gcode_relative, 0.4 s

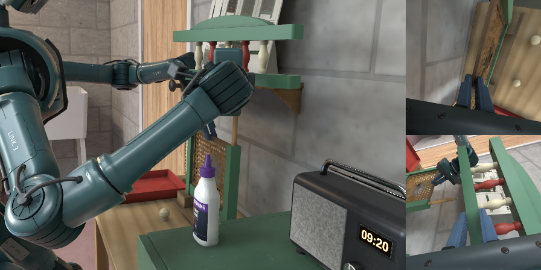R 446 -346 455, 47 88 1, -2 0 100, 22. L 548 -38 274, 36 -1 -93, -93 1 -36, 8. Base. Camera 107 -1023 499, 38 90 -20, 92 -38 3

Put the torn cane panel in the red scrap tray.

T1 G91 G1 X0.0 Y0.0 Z0.0 A0.0 B0.0 C0.0 S0.1
T2 G91 G1 X-0.9 Y0.0 Z30.5 A0.0 B-1.3 C0.3 S0.5
